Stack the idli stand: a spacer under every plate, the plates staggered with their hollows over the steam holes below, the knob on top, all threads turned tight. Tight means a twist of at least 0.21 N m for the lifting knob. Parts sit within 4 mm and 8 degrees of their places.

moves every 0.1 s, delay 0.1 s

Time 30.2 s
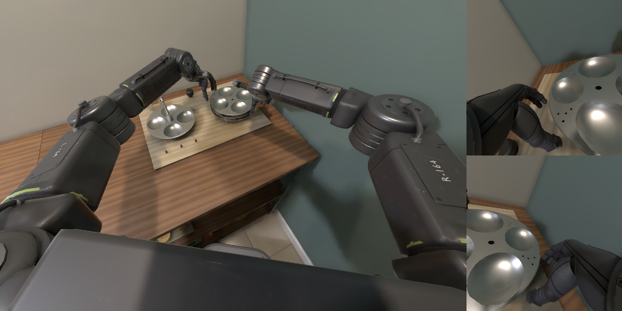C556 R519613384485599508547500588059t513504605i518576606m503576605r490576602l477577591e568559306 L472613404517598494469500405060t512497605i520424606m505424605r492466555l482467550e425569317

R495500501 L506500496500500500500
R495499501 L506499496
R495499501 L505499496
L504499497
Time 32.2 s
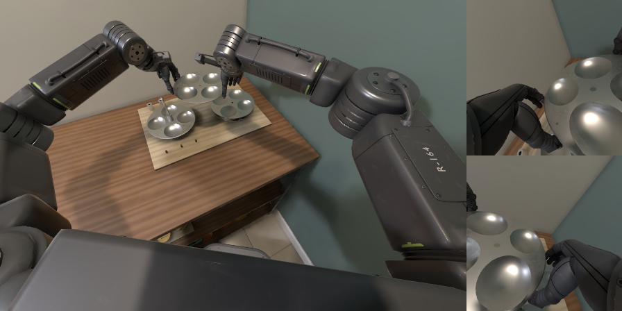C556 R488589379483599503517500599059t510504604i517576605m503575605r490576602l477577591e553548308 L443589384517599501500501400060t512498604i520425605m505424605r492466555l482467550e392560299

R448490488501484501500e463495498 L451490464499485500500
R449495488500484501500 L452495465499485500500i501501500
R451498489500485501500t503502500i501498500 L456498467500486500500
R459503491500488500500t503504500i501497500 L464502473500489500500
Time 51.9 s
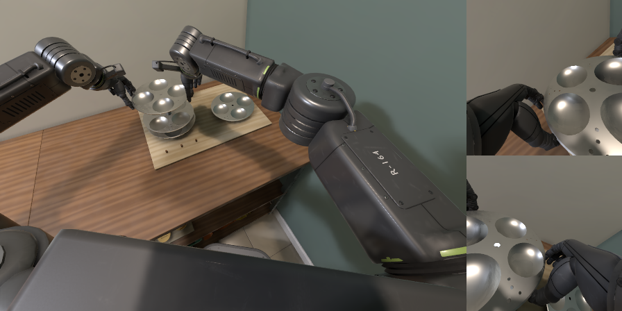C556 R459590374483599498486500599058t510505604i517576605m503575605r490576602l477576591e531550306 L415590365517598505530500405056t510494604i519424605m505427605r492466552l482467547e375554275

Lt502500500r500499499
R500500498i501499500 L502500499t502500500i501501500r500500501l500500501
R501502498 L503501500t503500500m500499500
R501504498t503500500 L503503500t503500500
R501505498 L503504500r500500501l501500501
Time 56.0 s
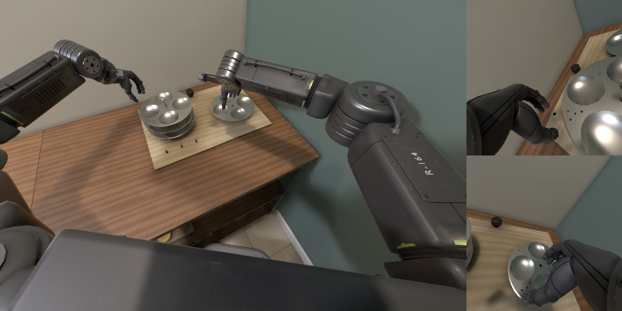C556 R493602379483598505523500597059t513504605i518575605m503575605r490576602l477577591e555554308 L410599383506600500492500400037t513485605i520436606m505436605r492467556l482467550e382558286

R564516506500522500500e528505496 L501532528501517506500r500499500
R557518505500520500500 L501530518501512504500
R547520504500516499500 L500525509
R531521502500511499500 L500516503
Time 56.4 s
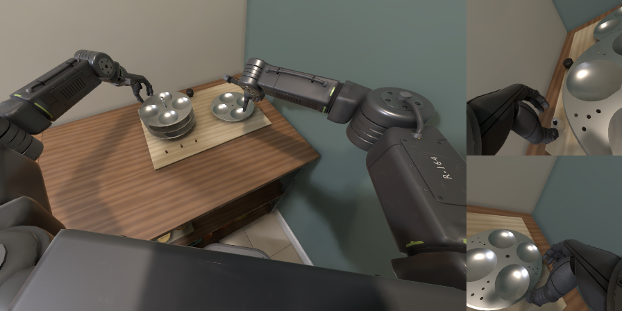C556 R515609382484598509548500588059t513504605i518575605m503576605r490576602l477577591e568557306 L410610392500600500473500404037t513486605i520436606m505436605r492466556l482467550e390562296

R517519500
R507513499 L500502499
hold
hold
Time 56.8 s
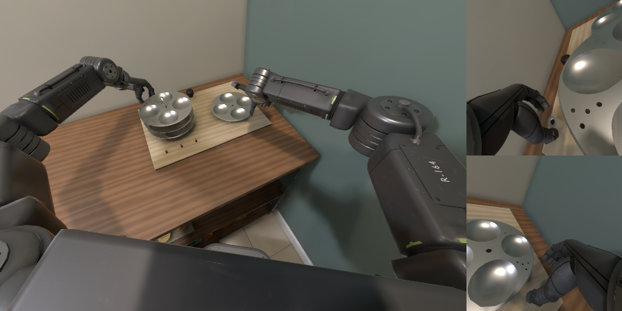C556 R519614382485598509552500585059t513504605i518575605m503576605r490576602l477577591e569560305 L410613392500600500473500404037t513486605i520436606m505436605r492466556l482467550e390563297

R501500499
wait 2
L501503499t500494500i500507500m500505500
L501507498t500489500i500513500m500511500
L501512498t500488500m500512500
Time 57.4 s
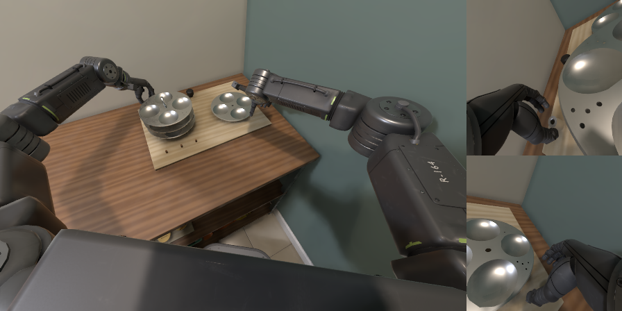C556 R519614382485598509552500585059t513504605i518575605m503576605r490576602l477577591e569560305 L410613392500600500473500404035t513485605i520437606m505437605r492466556l482467550e390563297

L500514498t500496499i499503499m500502499
L500514498t501491498i499505499m500503499r500500498l500500499
L501511499t500499500i500503500m500501500r500501500l500501500
L501507499t500495499i500505499m500504500r500500499
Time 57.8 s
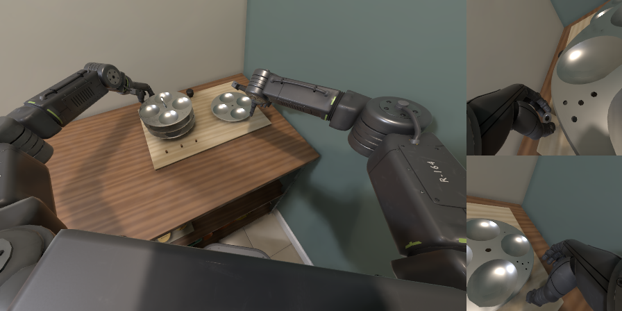C556 R519614382485598509552500585059t513504605i518575605m503576605r490576602l477577591e569560306 L410617392500600500473500404016t513475604i520447605m505445605r492466555l482467550e391565297

Lt500492497i499506498m500506498r500500498l501500498
Lt501488496m500506498
Lr500500498
Lr500500498l501500498
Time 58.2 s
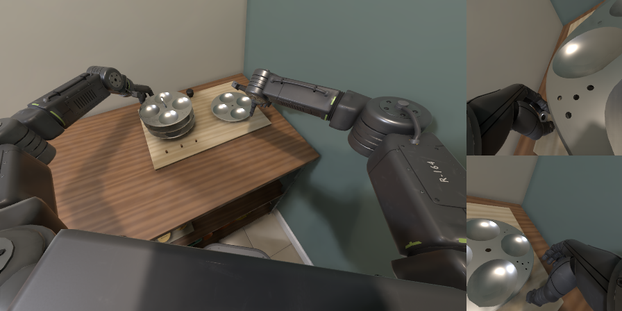C556 R519614382485598509552500585059t513504605i518575605m503576605r490576602l477577591e569560306 L410619392500600500473500404012t513473604i519450605m506447605r492466553l482467547e391566297

Lr500500498
Lm499506498r500500498l500500498
hold
Lr500500498l500500498
L501498499
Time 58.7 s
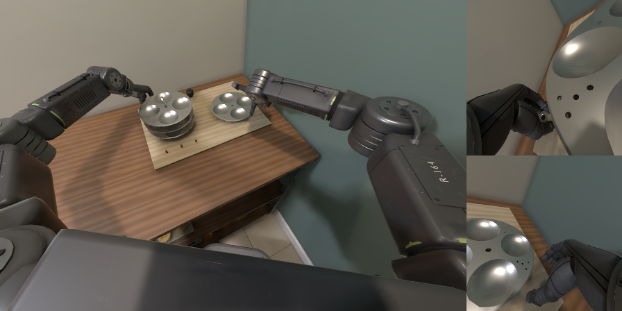C556 R519614382485598509552500585059t513504605i518575605m503576605r490576602l477577591e568560306 L410619392500600500473500404012t513473604i519450605m505447605r492466550l482467545e391566297

L501492499
L501484498r500499498l500499499
L502474498
L502466497
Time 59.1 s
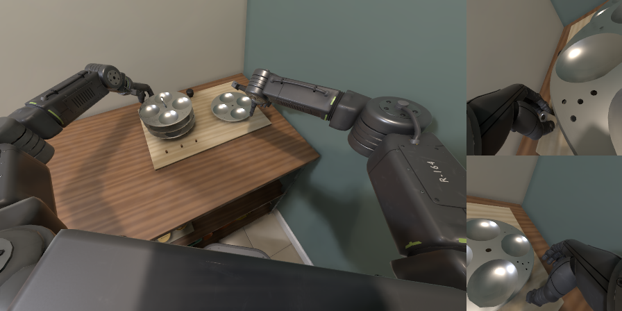C556 R519614382485598509552500585059t513504605i518575605m503576605r490576602l477577591e569560305 L410615392500600500473500404012t513473604i519450605m505447605r492466548l482466544e391565296

L503455496
L505446495
L507438494t500490497r499499499l500499499
L510436492500499500500
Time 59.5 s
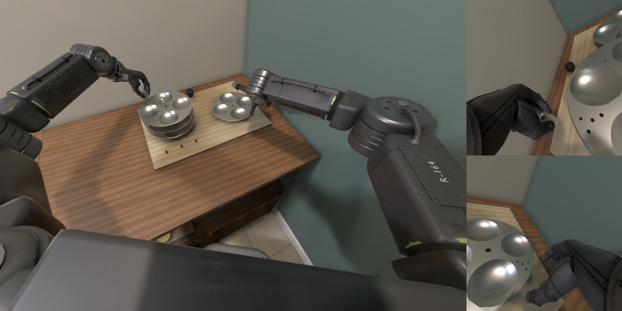C556 R519614382485598509552500585059t513504605i518575605m503576605r490576602l477577591e569560305 L411602391500600500473500404012t513473604i519450605m505447605r492465548l482466543e389561296

L517440485500498500500e496477499
L526447478500497500500
L537463468500496500500
L545478462500495500500
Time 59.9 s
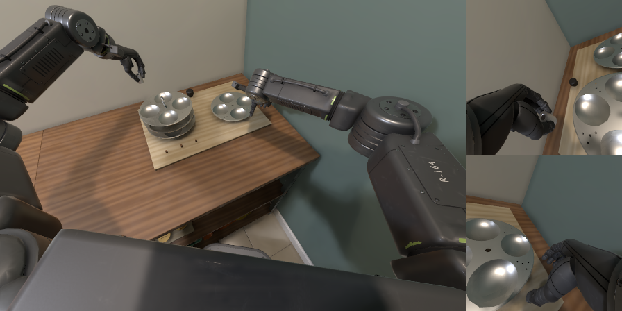C556 R519614382485598509552500585059t513504605i518575605m503576605r490576602l477577591e569560305 L417583387500600501475500403012t513473604i519450605m505447605r491465547l482465543e387554295

L548490460500495500500
L546496462499495500500
L538502468499496499500
L529506476
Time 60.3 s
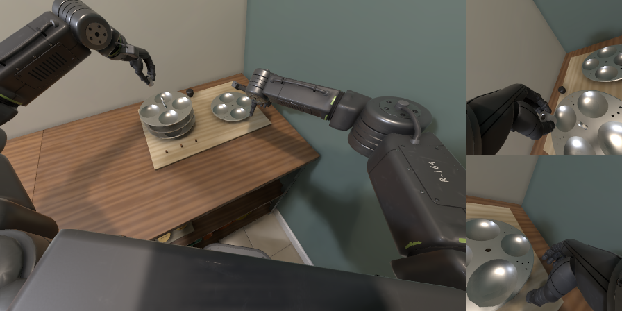C556 R519614382485598509552500585059t513504605i518575605m503576605r490576602l477577591e568560306 L433579373499600501482501402012t513473604i519450605m505447605r491465547l482465543e384552291

L517511485
L509513493
L503511497
L502506498
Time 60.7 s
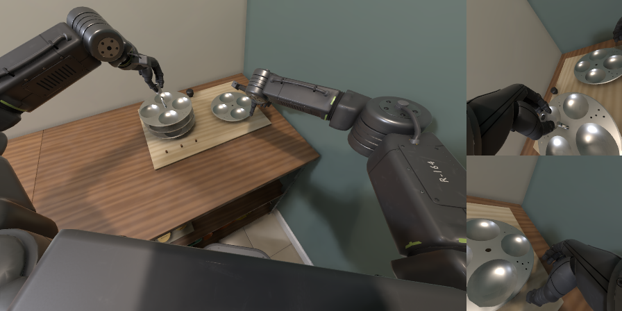C556 R519614382485598509552500585059t513504605i518575605m503576605r490576602l477577591e568560306 L437582370500600500483500402012t513473604i519450605m505447605r491465547l482465543e384553291

hold
Lt499490497i500504499m500507497r500499500
hold
hold
